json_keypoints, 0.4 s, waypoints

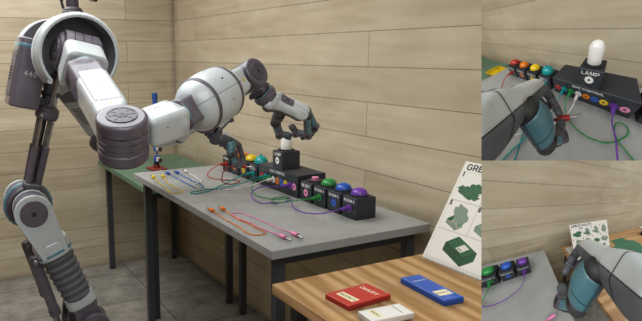R 585 -478 303, 31 36 -88, 76 -65 0, 10, tips 24 37 133, 26 80 135, 9 54 92. L 724 138 104, 25 -35 -90, -71 -70 8, 0, tips 25 -44 133, 27 -72 135, 8 -56 79. Base. Camera -358 -1964 553, 45 88 -17, 89 -46 -1
{"right": {"points": [548.4, -521.8, 408.7, 573.6, -468.7, 303.0, 596.5, -488.2, 302.9], "thumb": [24.1, 36.6, 133.1], "index": [25.9, 80.1, 135.1], "middle": [8.9, 54.3, 92.3]}, "left": {"points": [694.7, 180.0, 212.1, 717.2, 130.6, 104.6, 731.3, 144.6, 103.0], "thumb": [24.7, -44.4, 132.6], "index": [27.0, -72.0, 134.8], "middle": [8.4, -55.9, 78.5]}, "base": [0.0, 0.0, 0.000]}

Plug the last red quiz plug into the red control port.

{"right": {"points": [548.5, -522.0, 408.4, 573.0, -468.3, 302.8, 596.6, -488.0, 302.7], "thumb": [24.1, 36.3, 132.9], "index": [25.3, 79.7, 135.0], "middle": [8.9, 54.3, 92.4]}, "left": {"points": [697.6, 203.8, 215.2, 728.8, 161.8, 106.7, 737.9, 179.5, 104.3], "thumb": [25.7, -52.7, 129.1], "index": [29.0, -64.0, 130.9], "middle": [8.4, -55.9, 78.4]}, "base": [0.0, -0.3, 0.000]}
